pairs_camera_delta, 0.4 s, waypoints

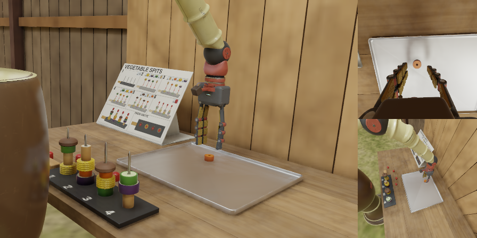R 100 69 1138, -6 98 21, 72 19 -67, 59. Base. Camera 372, 5 -98 -21

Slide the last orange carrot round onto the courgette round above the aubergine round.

position x=+0 y=+41 z=+13 grip=-13 | base forward=+0 left=+0 turn_left=+0.0
